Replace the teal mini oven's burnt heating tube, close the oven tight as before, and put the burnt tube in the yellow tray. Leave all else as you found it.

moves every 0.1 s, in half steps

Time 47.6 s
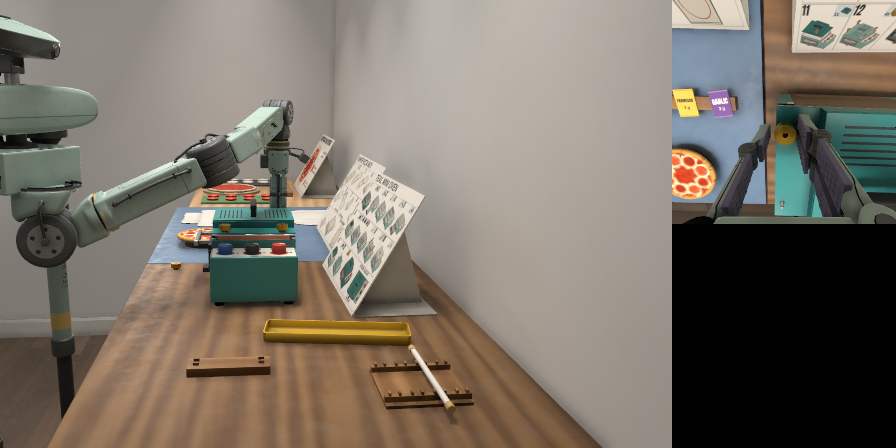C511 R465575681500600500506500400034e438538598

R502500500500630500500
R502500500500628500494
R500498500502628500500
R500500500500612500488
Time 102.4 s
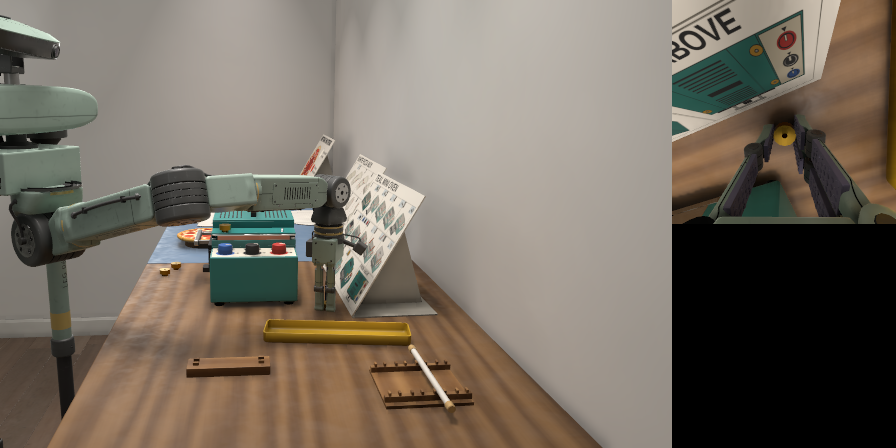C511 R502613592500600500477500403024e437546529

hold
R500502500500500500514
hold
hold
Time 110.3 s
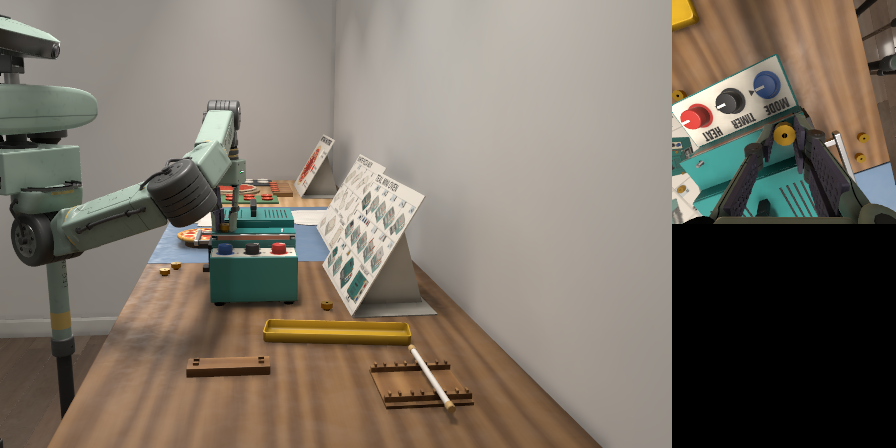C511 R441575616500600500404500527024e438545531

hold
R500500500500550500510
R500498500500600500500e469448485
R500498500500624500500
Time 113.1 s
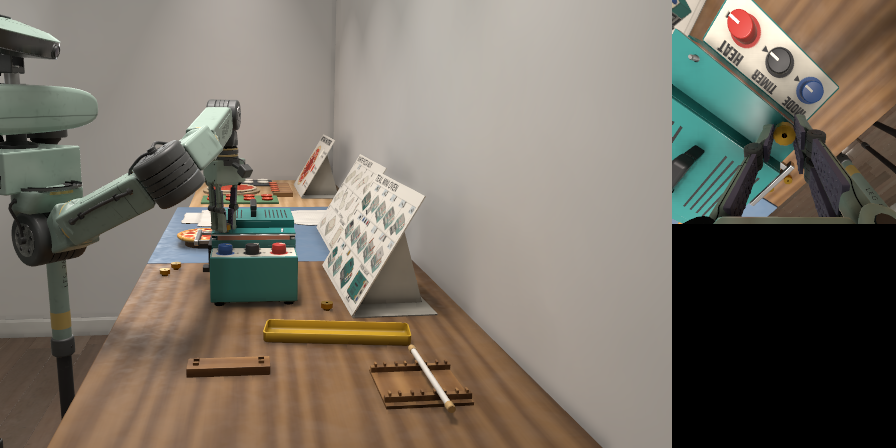C511 R441575616500600500442500419025e434538529

R500500500500370500495e520534509
R500500500500372500500e507512503
R500500500500372500500e500500500
R500500500500374500500e503504504
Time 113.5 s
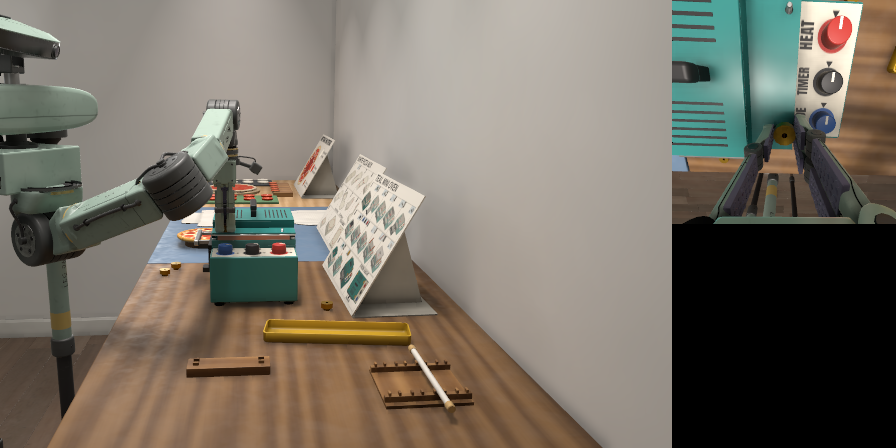C511 R441575616500600500528500404024e436542530

R500500500500372500500e502504502
R500500500500374500500e498496500
R500500500500374500500e493490497
R500500500500374500500e500500500
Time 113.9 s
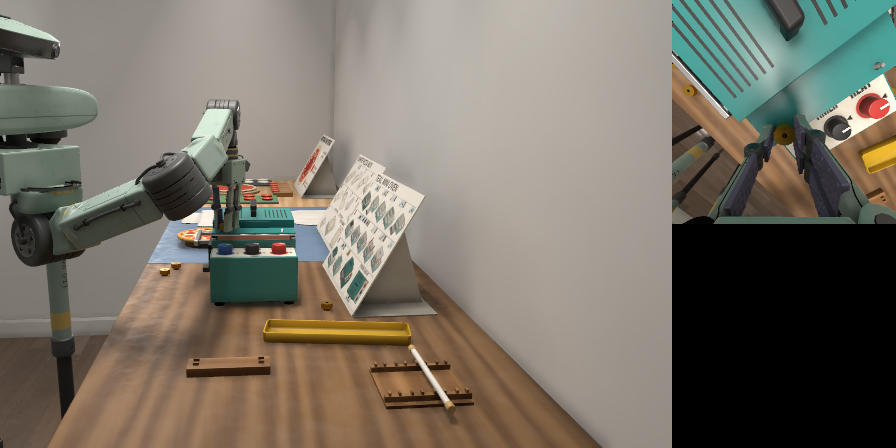C511 R441574616500600500592500462024e436541530

R500500500500372500500e502502502
R500500500500370500500e500498500
R500500500500372500500e500502500
R500500500500374500500e502506502
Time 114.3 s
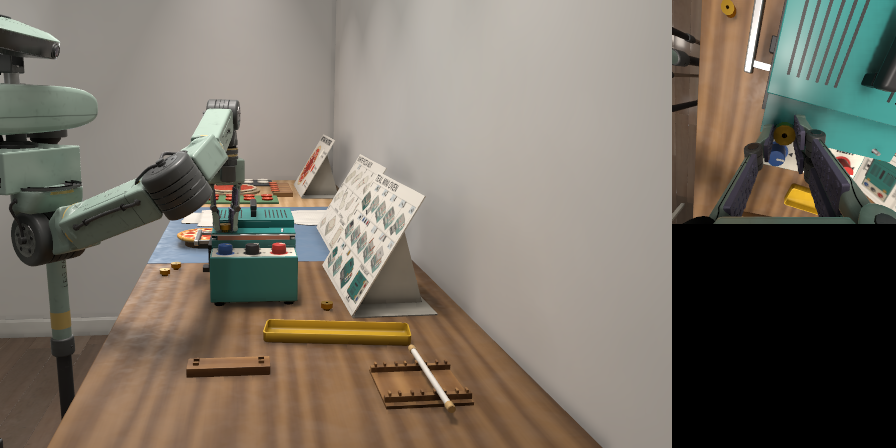C511 R441574616500600500588500548024e436542530

R500500500500372500500e500500502
R500500500500372500500e500500500
R500500500500370500500e500498500
R500500502500370500500e500500500
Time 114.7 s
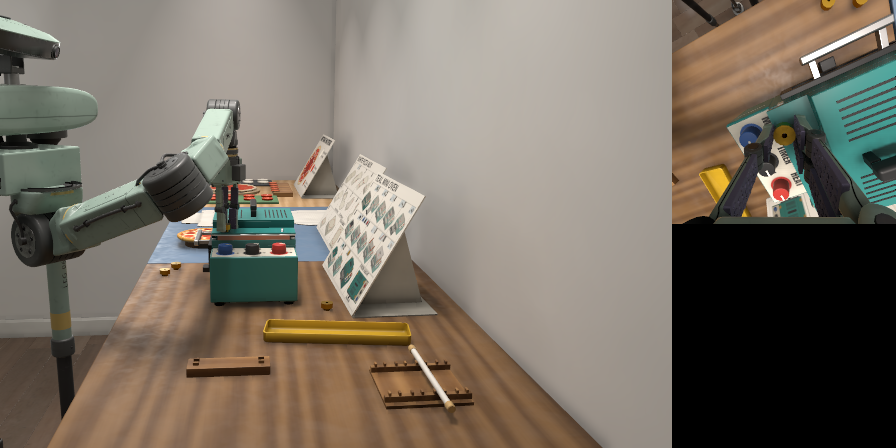C511 R441574616500600500517500599024e436542530

R500500502500372500500e498494498
R500500502500372500500e500500500
R500500502500372500500e504508501
R500500502500372500500e509516505
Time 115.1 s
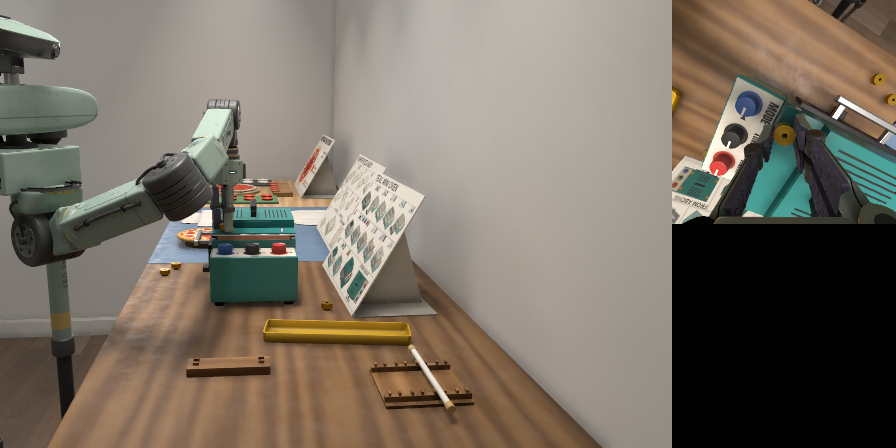C511 R441574616500600500433500574024e436542530

R500500502500382500500e509514505
R500500502500420500500
hold
R500500502500494500500
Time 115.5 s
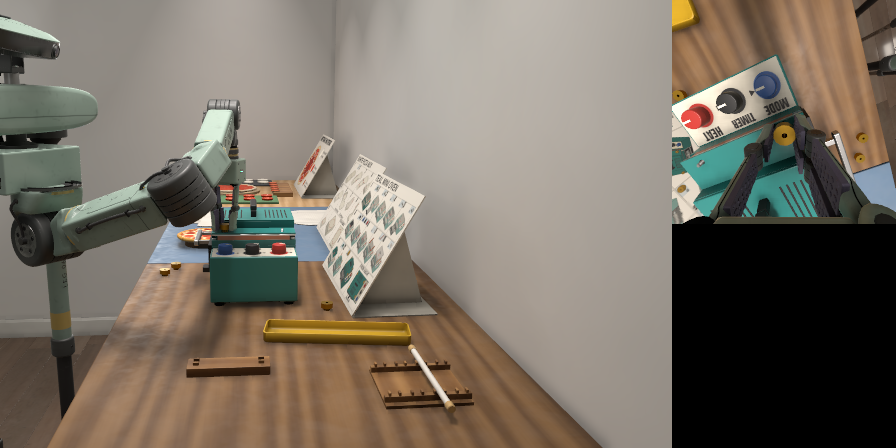C511 R441574616500600500404500527024e438545531

hold
hold
R500500502502550500510
R500500502502600500500e469448483
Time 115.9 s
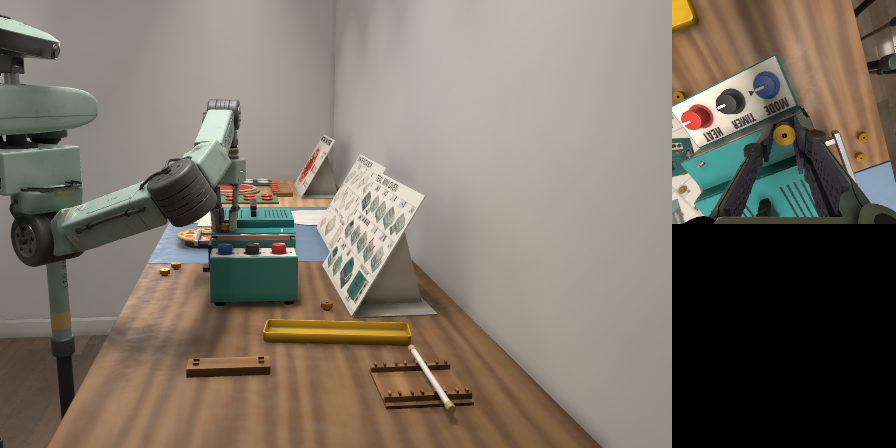C511 R441574616500600500407500537027e437543531

R500500500500626500500
R500500498500630500500
R500500498500628500500e479470493
R500500498500628500500e496494499
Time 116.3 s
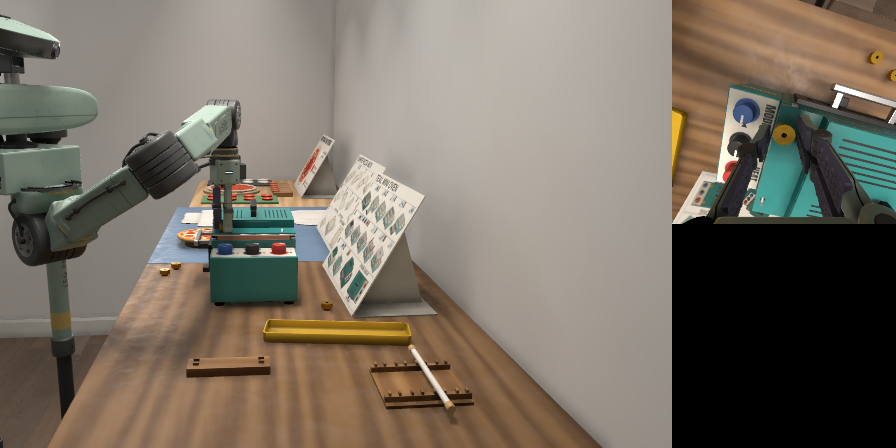C511 R441574616500600500471500596034e430532528

R500500500502626500500e504508499
R500500500502628500500e504506499
R498500500500626500500e498498500
R498500500500626502500e498496500
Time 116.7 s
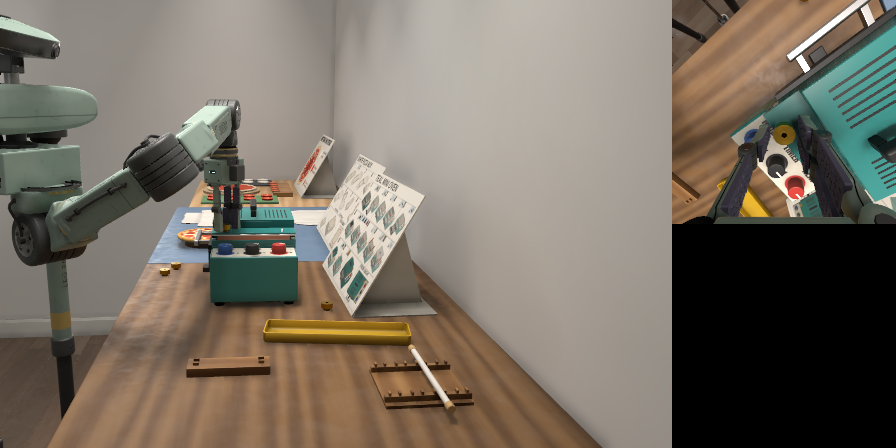C511 R441574616500600500556500583034e430533528

R500500500500626500500e500502500
R500500500500626500500e502502500
R500500502500626500500e502502502
R500500502500626500500e498496498
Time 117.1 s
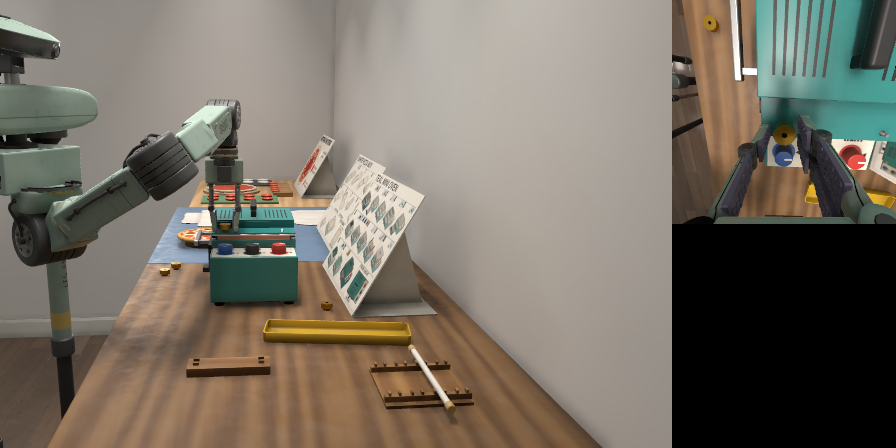C511 R441574616500600500600500507034e430532528

R500500500500626500500e498498498
R500500500500628500500e502504500
R500500500500626500500e502502500
R500500502500626500500e500500500
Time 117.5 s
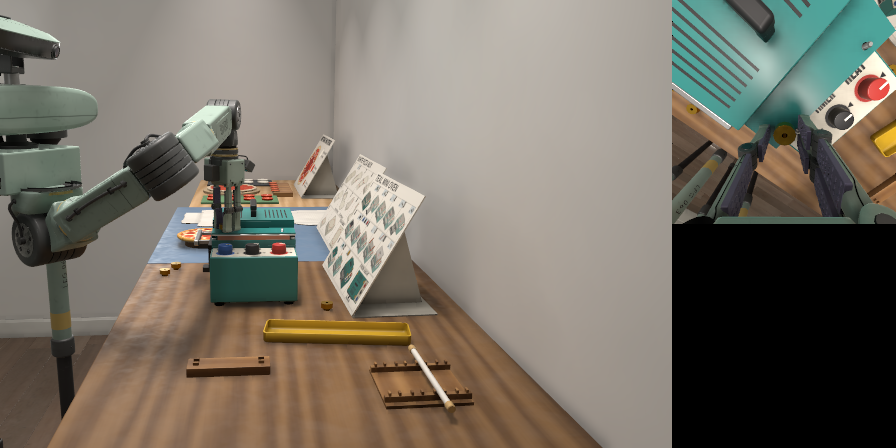C511 R441574616500600500569500427034e430533528

R500500500500628500500e498496498
R500500500500626500500e500502500
R500500500500626500500e504506499
R500500500500624500494e500500500
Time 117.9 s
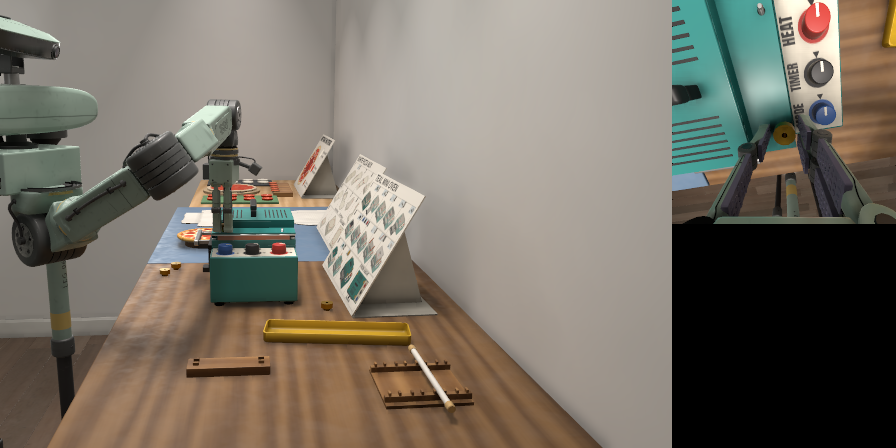C511 R441574616500600500484500401034e430533528

R502500500500624500500e496492499
R502500500500612500487e502504502
R500500500500530500500e521534507
R500498502500438500500
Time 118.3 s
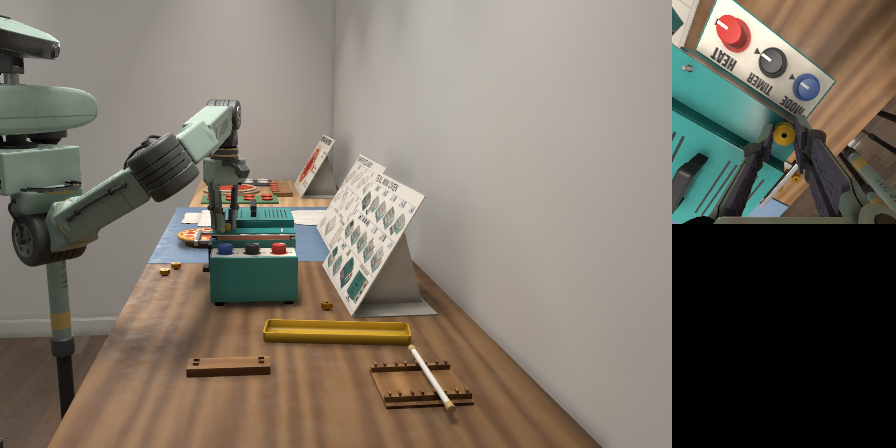C511 R441575616500600500429500429025e432535528

R500498500500386500500
R500498500500374500495e522534509
R500498500500372500500e504506501
R500498502500372500500e498494498
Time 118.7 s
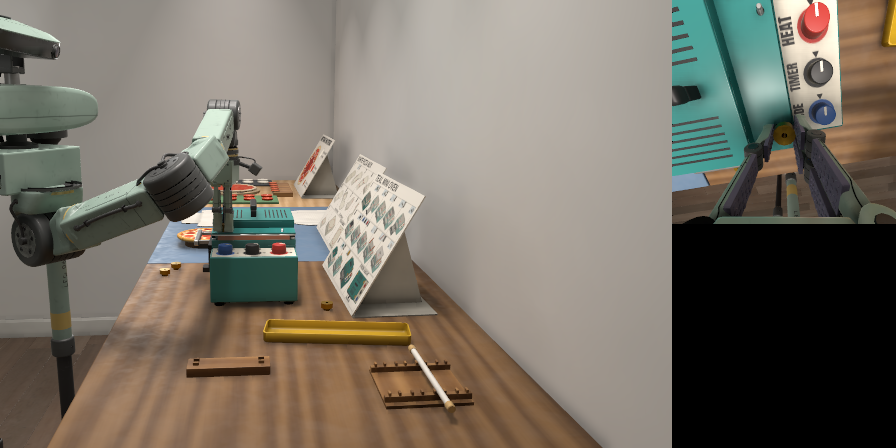C511 R441575616500600500506500400024e436542530

R500498500500374500500e500500500
R500498500502372500500e502504500
R500498500502374500500e500502498
R500498502502370500500e502504502
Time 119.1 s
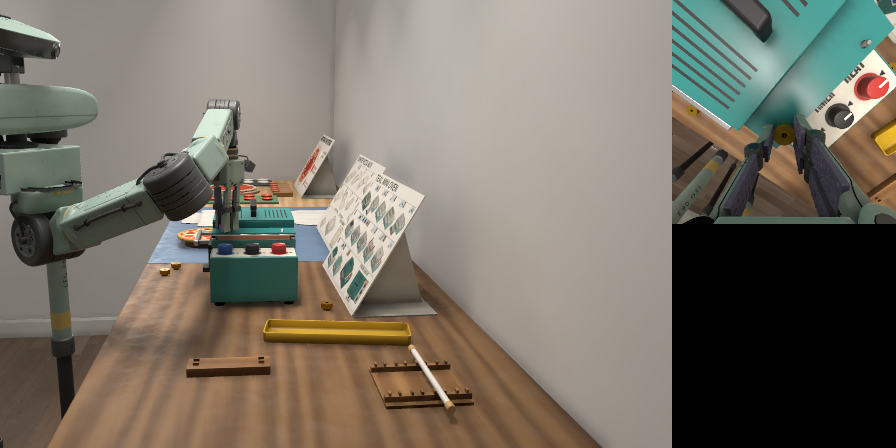C511 R441574616500600500582500443024e436542530

R500498502500374500500e500500500
R500498502500372500500e498496498
R500498502500374500500e495492497
R500498500500372500500e500500500
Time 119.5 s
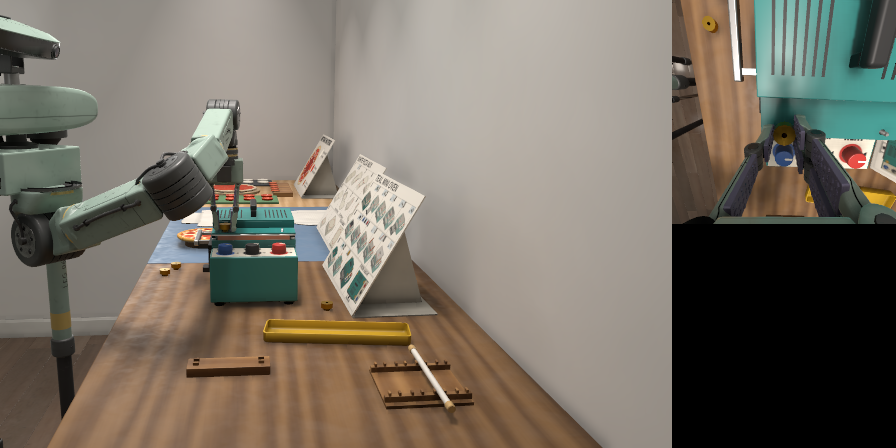C511 R441574616500600500596500528024e436541530

R500498502500374500500e504506501
R500498502500374500500e500500498
R500498502500372500500e500500500
R500498502500372500500e498496500
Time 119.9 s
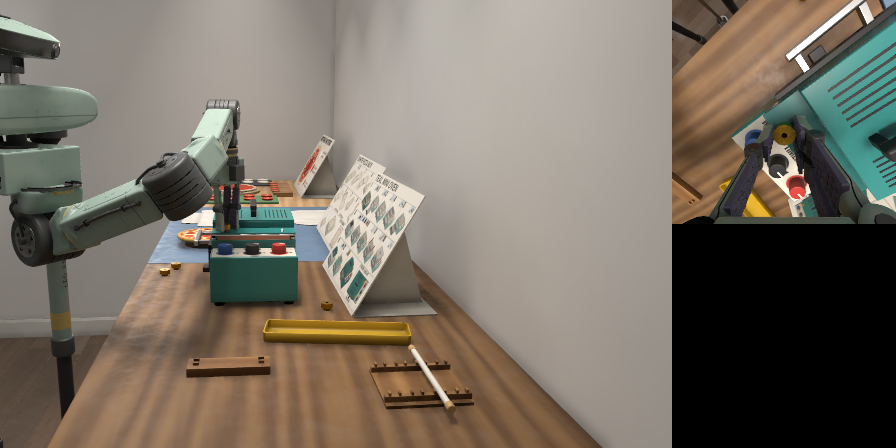C511 R441574616500600500539500592024e436542530

R500498502500372500500e500500500
R500498502500374500500e498496500
R500498502500372500500e500498500
R500498500500374500500e505506503
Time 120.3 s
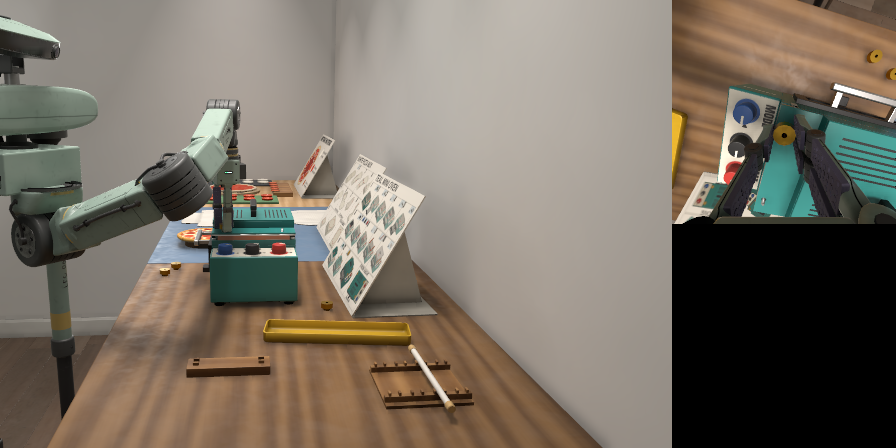C511 R441574616500600500452500588024e436542530

R500498500500372500500e509514507
R500498500500378500500e509516509
R500498500500422500500
hold
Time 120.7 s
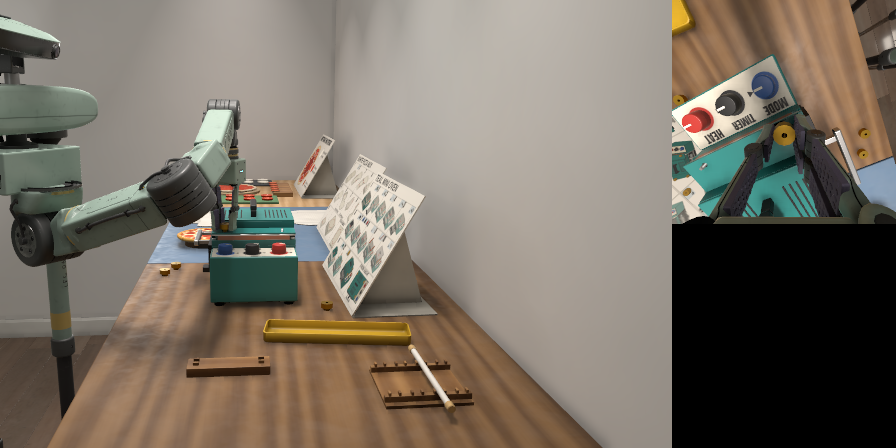C511 R441574616500600500404500529024e438545531

hold
hold
R500498500
hold
R500496500
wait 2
R500496500500548500510e483468493
R500496500500598500500
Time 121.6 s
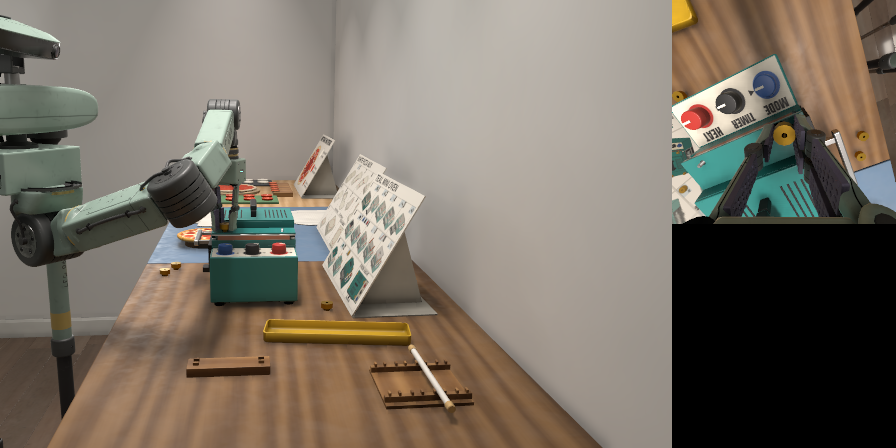C511 R441574616500600500407500537025e437543530

R498496500500626500500
R498498500500628500500
R500502498500630500500e476466492
R500500498500626500500e495494497
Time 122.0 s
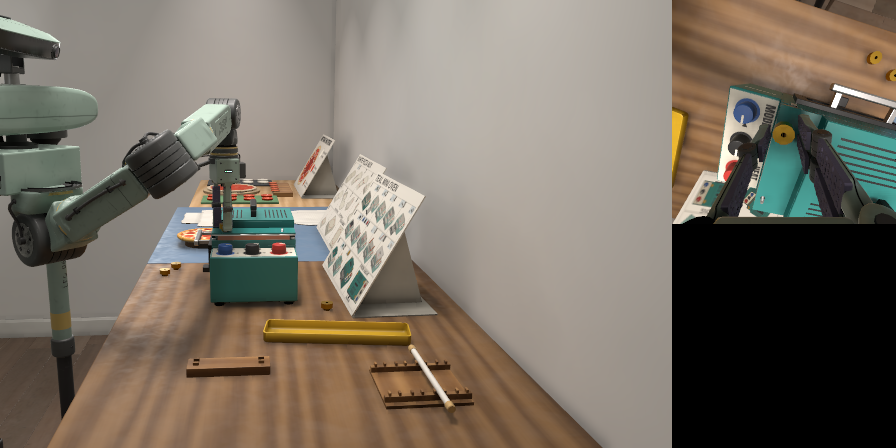C511 R441574616500600500471500596034e430532528

R500500500502626500500e504506499
R500500500500626500500e502504500
R500500500500626500500e498496498
R500500500500624500500e498496498
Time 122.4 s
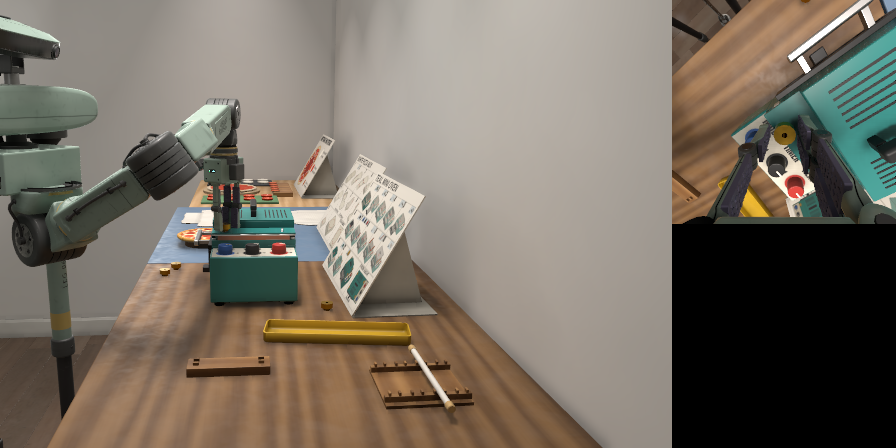C511 R441574616500600500556500583034e430532528

R500500500502628500500e500502498
R498502500502628500500e502506500
R500500500500626500500e502502500
R500500502500626500500e498494500
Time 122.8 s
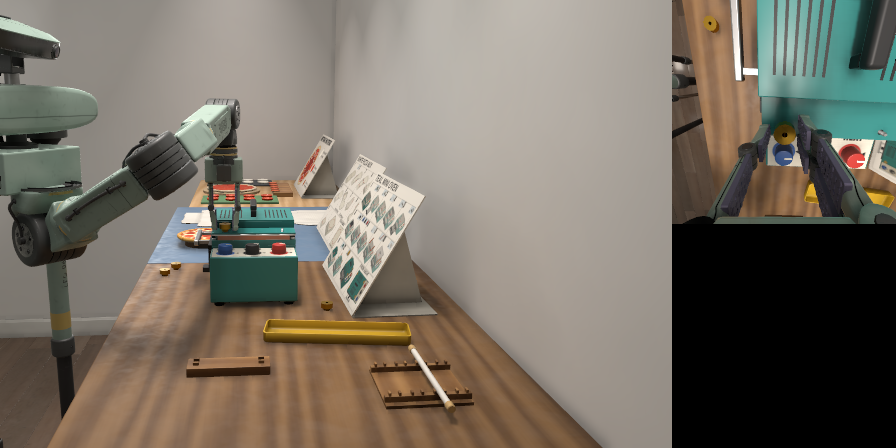C511 R441574616500600500600500507034e430532528

R500500502500626500500e498496500
R500500500500628500500e502504500
R500500500500628500500e506510501
R500500500502626500500e500502500
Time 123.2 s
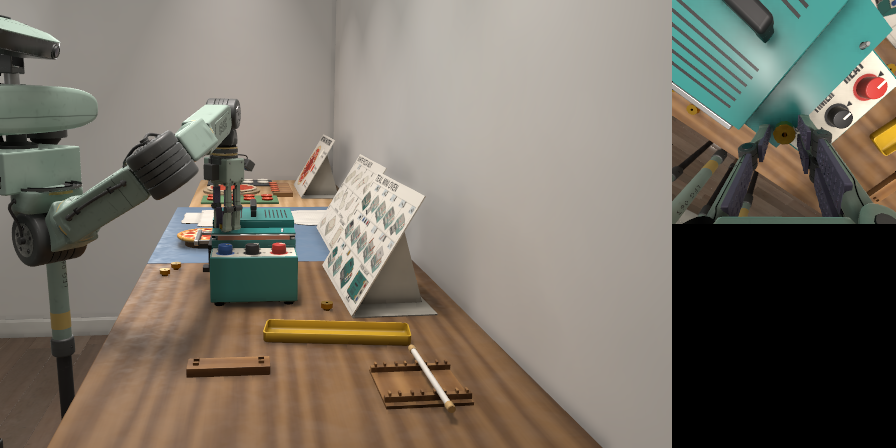C511 R441574616500600500568500427034e430532528

R500500500502626500500e498498498
R500500500500626500500e500498500
R500500500500628500500e502502502
R502500500500628500494e498496500
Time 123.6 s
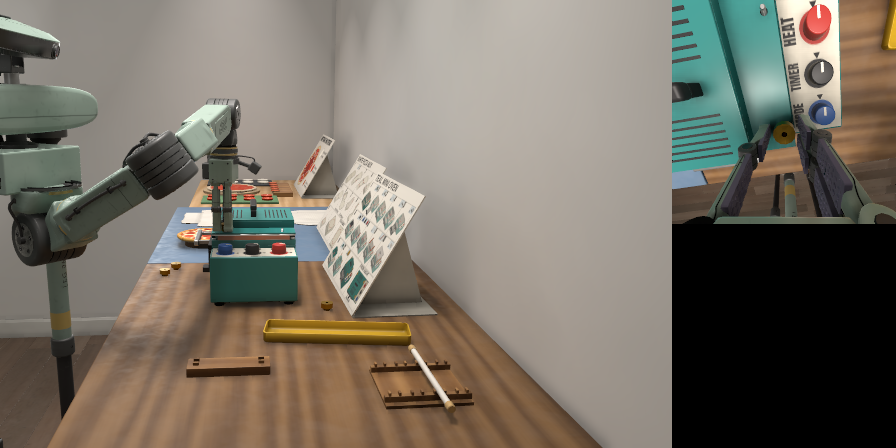C511 R441574616500600500486500401034e430532528

R500500500500628500500e498498500
R500500500500612500487e494492499
R500500500500528500500
R500498500500436500500
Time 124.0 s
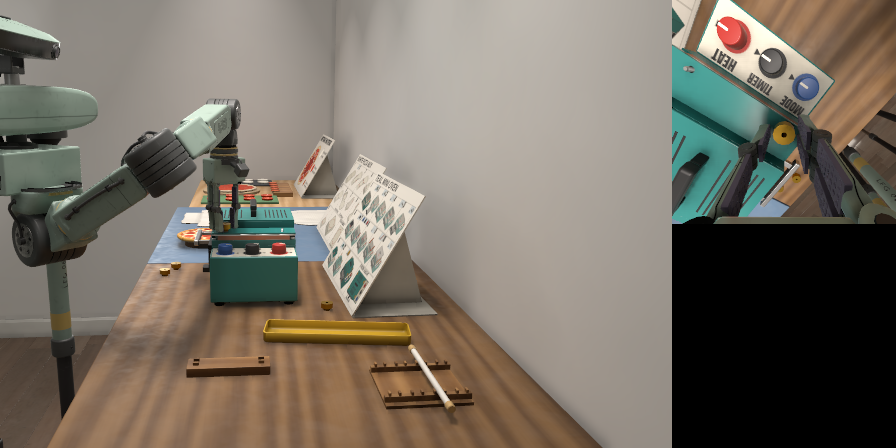C511 R441574616500600500429500430034e430532528

R500500502500382500500e543564513
R500500500500374500500e532550513
R500500500500374500500e518528509
R500500500500374500500e505508503
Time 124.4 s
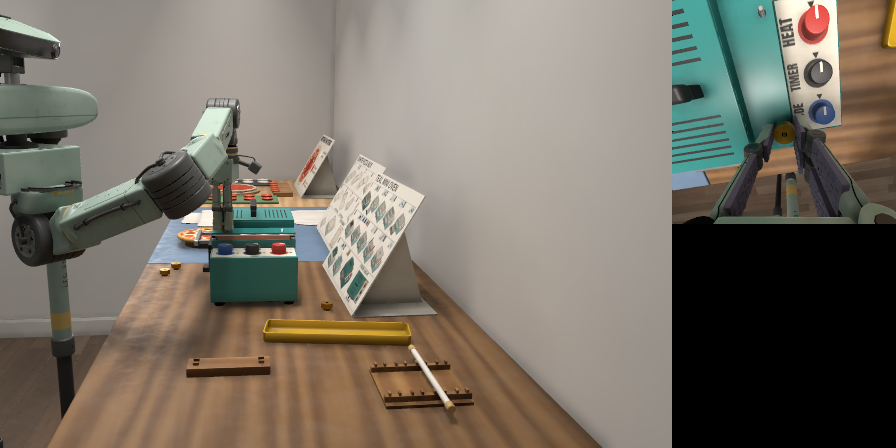C511 R441574616500600500507500400025e436541530

R500500500500374500495e500500502
R500500500500374500500e502504502
R500500500500372500500e500500500
R500500500500372500500e498496500
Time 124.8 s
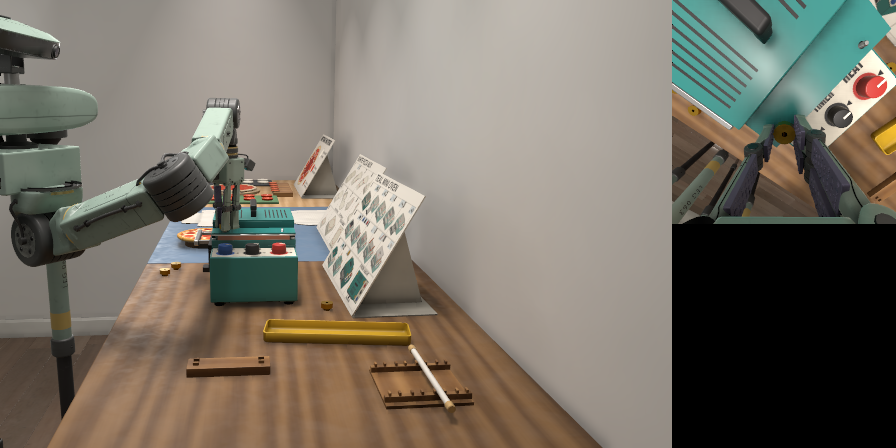C511 R441574616500600500582500442024e436542530

R500500500500374500500e496492499
R500500500500374500500e500500500
R500500500500370500500e504506501
R500500500500372500500e502502502
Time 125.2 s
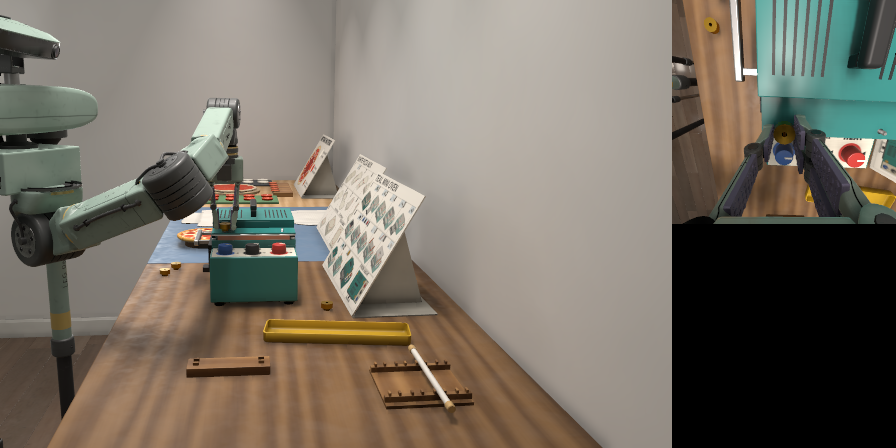C511 R441574616500600500596500529024e436542530

R500500500500374500500e500500500
R498500500500372500500e498498498
R498500500500374500500e500500500
R498500500500372500500e498496498
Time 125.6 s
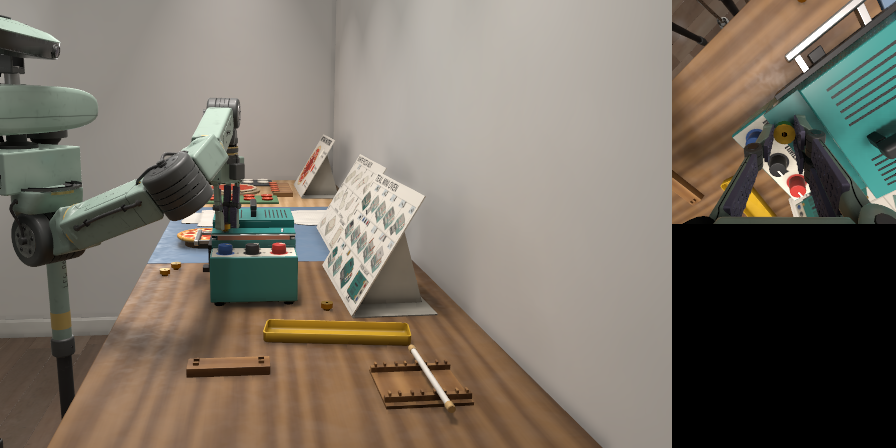C511 R441574616500600500539500592024e436542530

R498500500500370500500e500500500
R498500500500372500500e502506502
R498500500500374500500e502504500
R498500500500374500500e495494497
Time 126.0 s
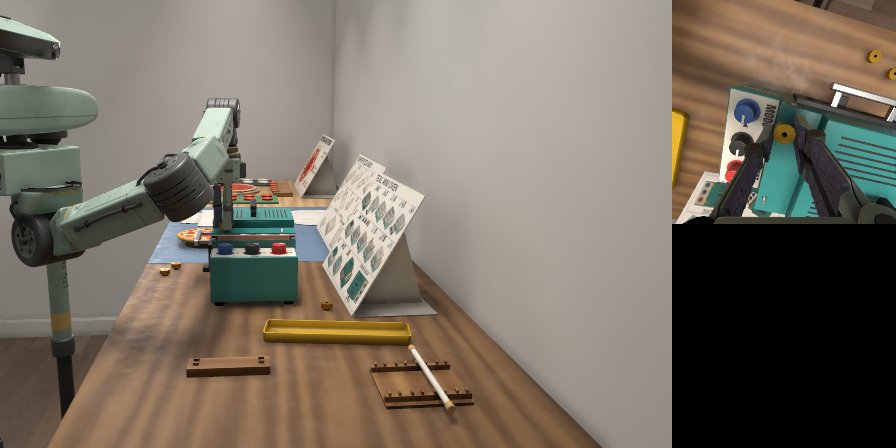C511 R441574616500600500452500588024e436542530

R498500500500372500500e504508501
R498500500500382500500
R498500500500420500500
hold
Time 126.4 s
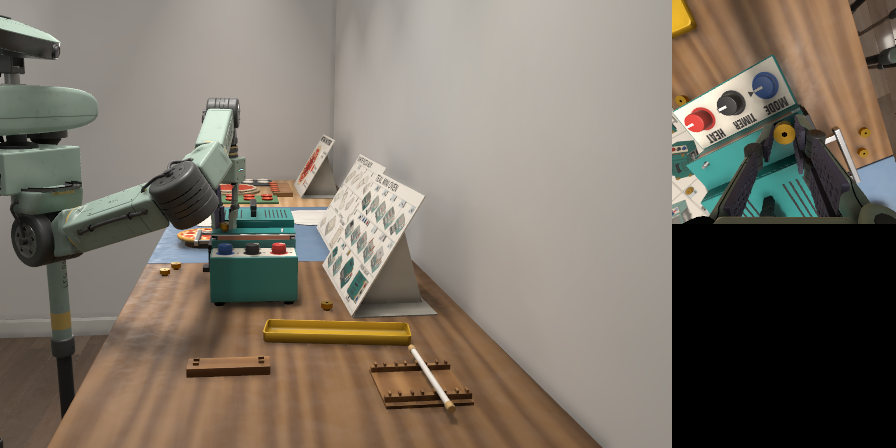C511 R441574616500600500404500529024e439546532

hold
hold
R500502500500550502510
R500504500500600502500
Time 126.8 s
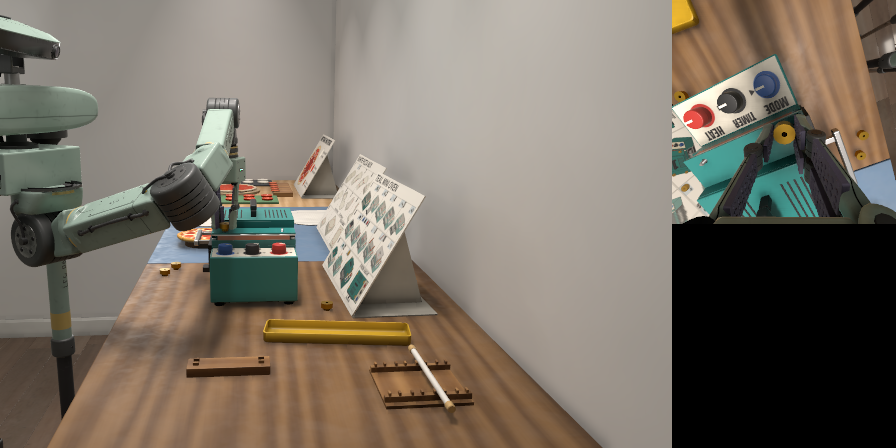C511 R441574616500600500407500538027e438545531

R500504498500624500500e462436480
R500500498500628500500
R500500500500628500500e464444488
R500500500500628500500e481474495
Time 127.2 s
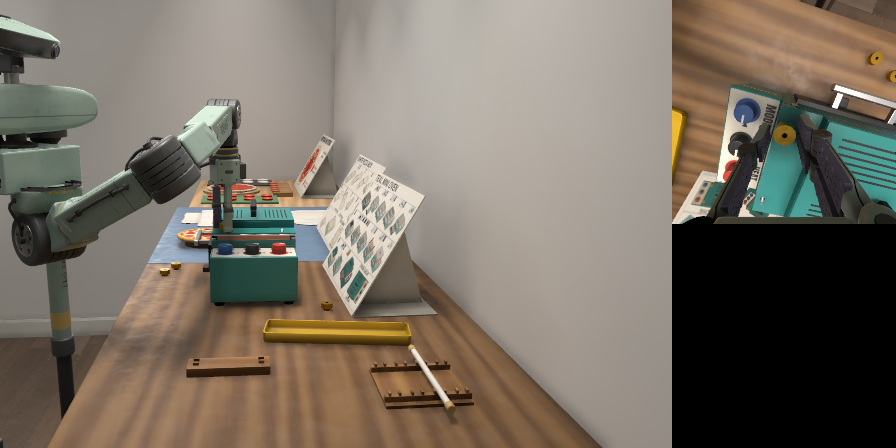C511 R441574616500600500470500595034e431533528

R500500500500628500500e493492497
R500498500502626500500e500502498
R500500500502626500500e504506499
R498500500500626500500e500500500
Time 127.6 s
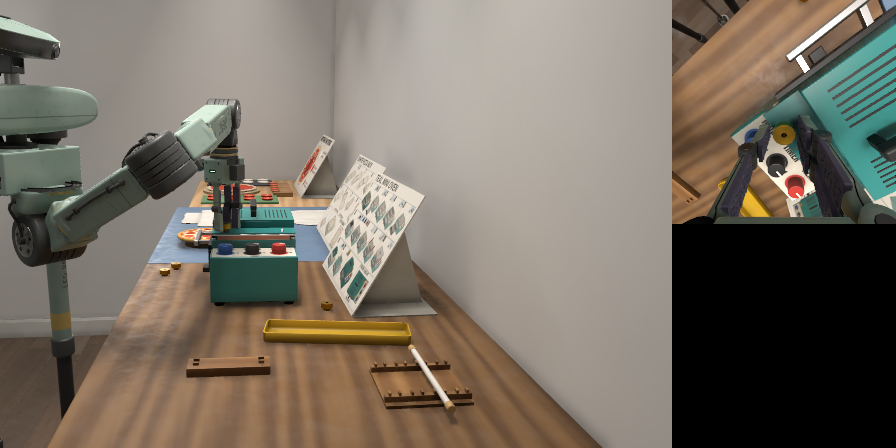C511 R441574616500600500557500582034e430532528

R500500500500626500500e498496500
R500500500500626500500e500502500
R500500500500626500500e506508501
R500500502500628500500e504504501
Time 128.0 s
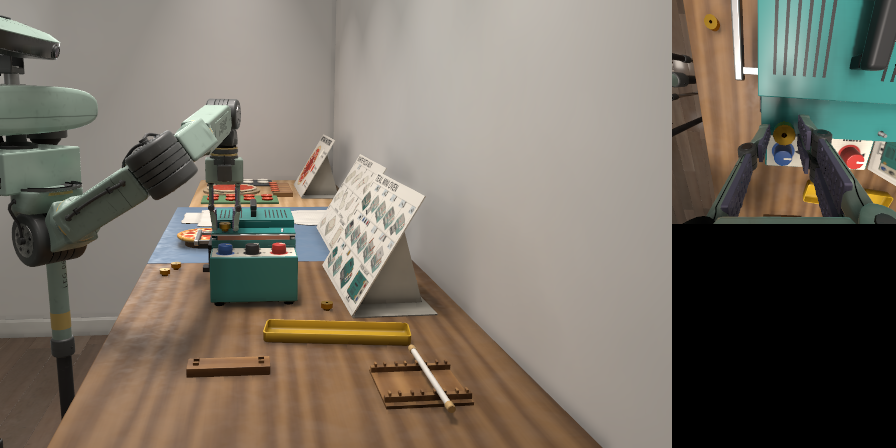C511 R441574616500600500600500508034e430532528

R500500502502628500500e502502500
R500500500502626500500e496496499
R500500500500626500500e498498498
R500500500500628500500e502504502
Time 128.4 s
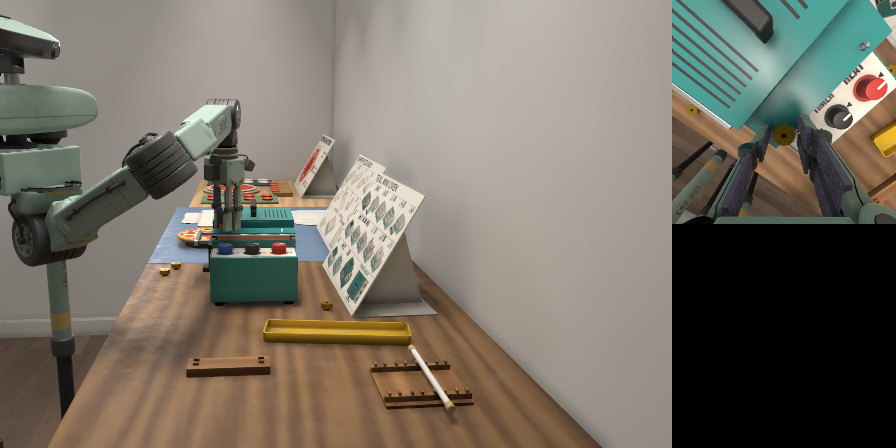C511 R441574616500600500568500427034e430532528

R500500500500626500500e502502502
R500500500500626500500e500500500
R500500500500626500500e498496500
R500500500500628500494e500500500
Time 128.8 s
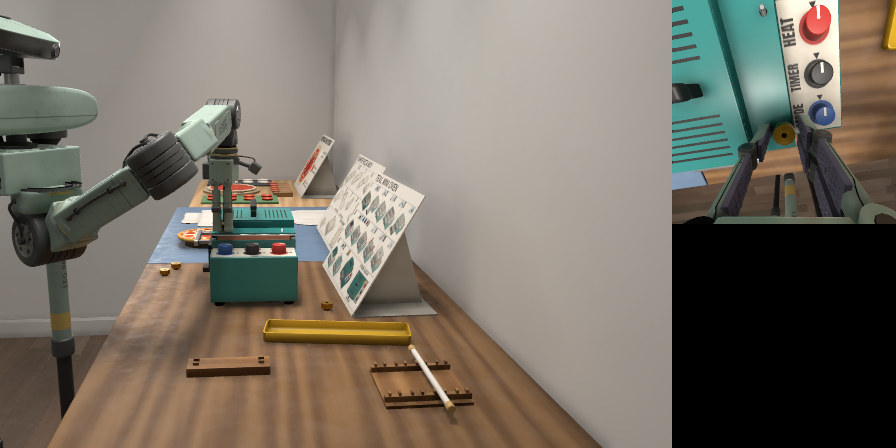C511 R441574616500600500486500401034e430532528

R502500500500628500500e504504499
R500500500500610500488e500498500
R500500502500530500500
R500500502500438500500
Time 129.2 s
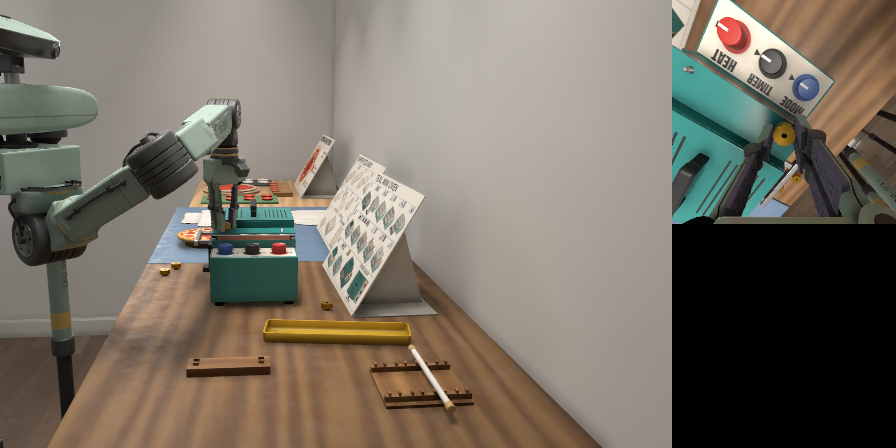C511 R441574616500600500429500430025e431533528

R500500502500382500500e541564514
R500500500500370500495e530552511
R500500500500372500500e511520504
R500500500500372500500e502506502
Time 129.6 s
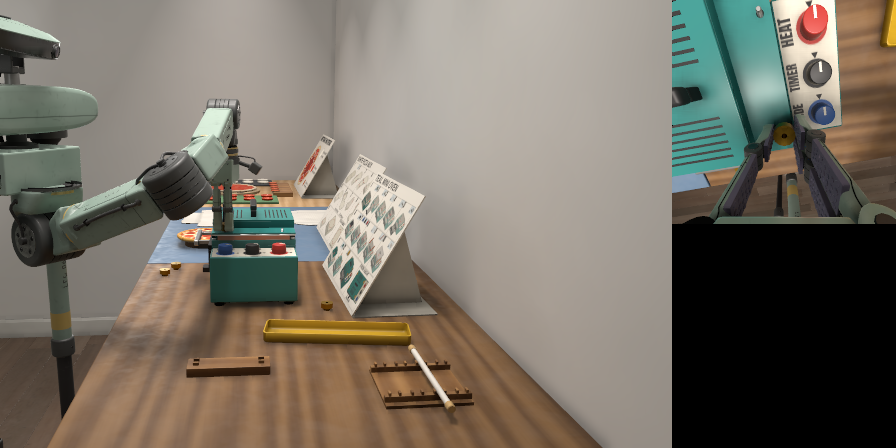C511 R441574616500600500505500400024e436541530

R500500500500372500500e500500500
R500500500500374500500e500500500
R500500500500372500500e502504500
R500500500500370500500e502504502
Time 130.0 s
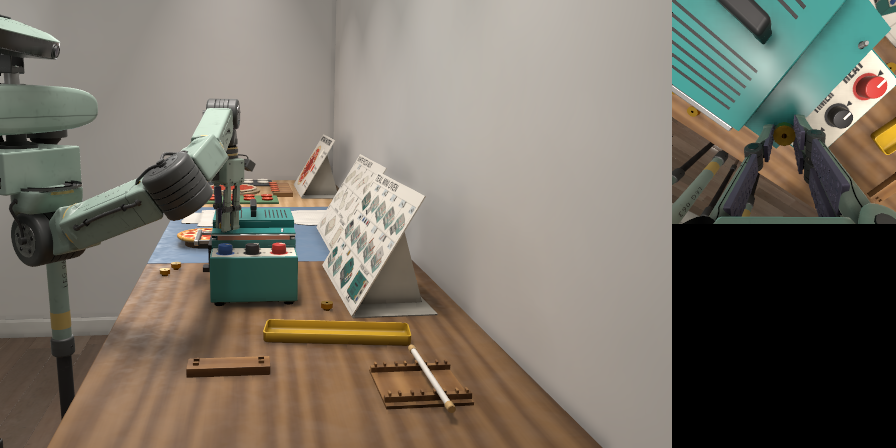C511 R441574616500600500582500442024e436542530

R500500500500372500500e500500502
R500500500500376500500e495492497
R500500500500372500500e498496500
R500500500500372500500e500500500
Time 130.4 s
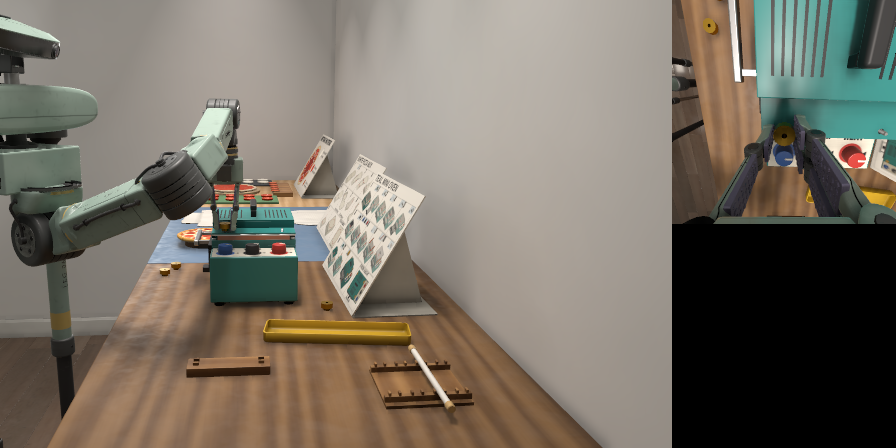C511 R441574616500600500596500527024e436541530

R500500500500372500500e500500500
R500500500500372500500e502504502
R500500500500372500500e504508501
R502500500500372500500e500500502
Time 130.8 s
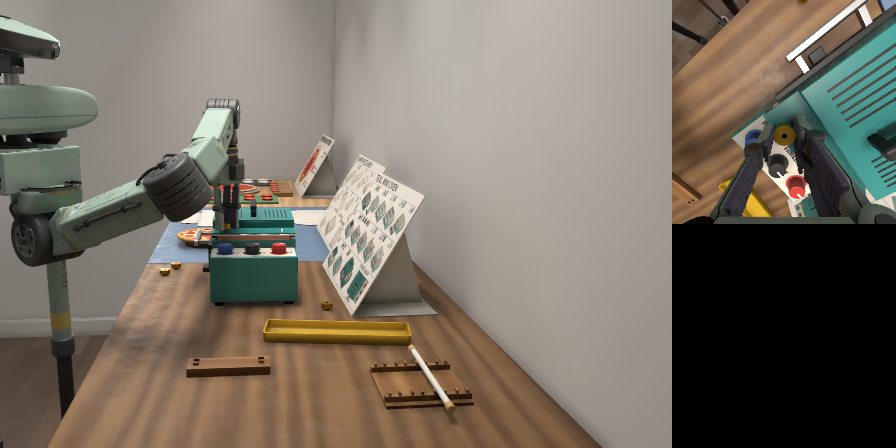C511 R441574616500600500538500592024e436542530

R502500500500372500500e496492499
R502500500500374498500e498496500
R502500500500374498500e502504502
R500498502500374500500e500498502
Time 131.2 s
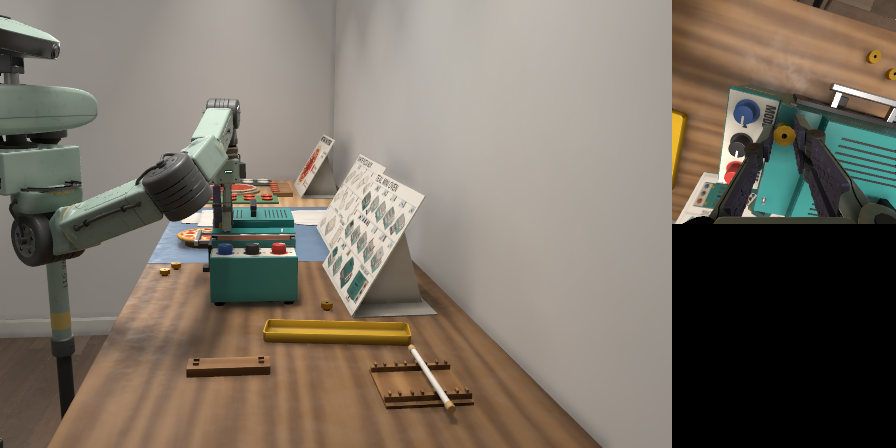C511 R441574616500600500452500588024e436542530

R500496502500372500500e507510507
R500492502500380500500
R500496500500424500500
R500498500500470500500
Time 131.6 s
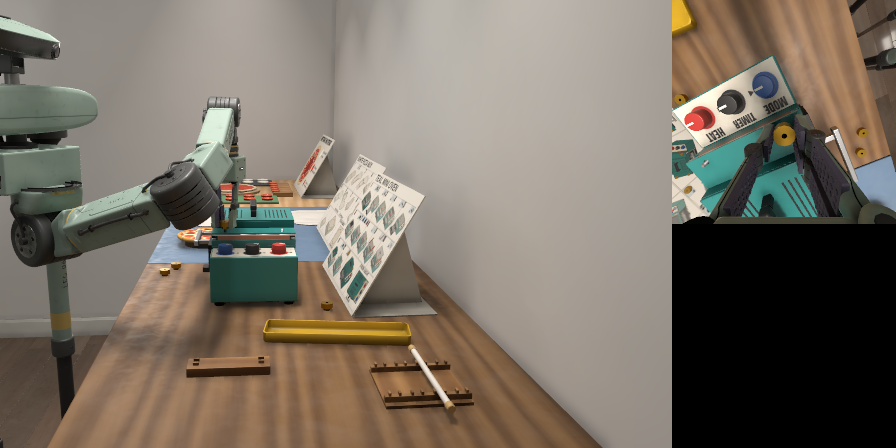C511 R441573616500600500404499529024e439547532

hold
hold
R500484500
R498470500500502500500
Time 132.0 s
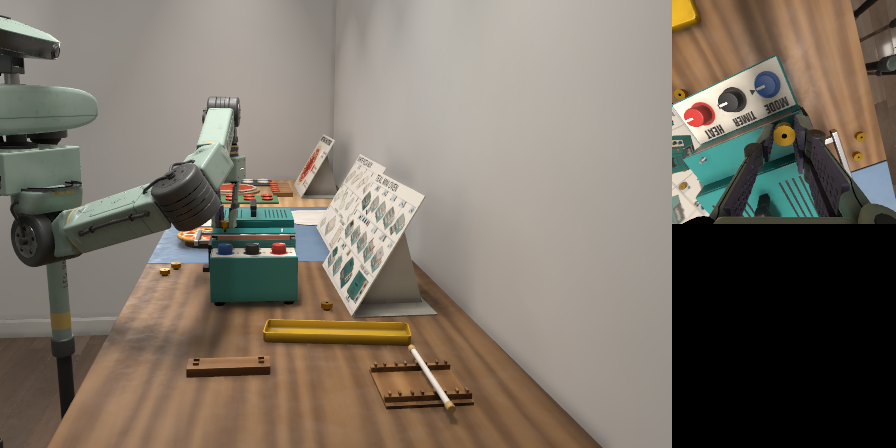C511 R441572616500600500404500527024e439546532

R489462506500512500500
R476470512500526500500
R448482527500552500500
R421496537500576500500e470426513
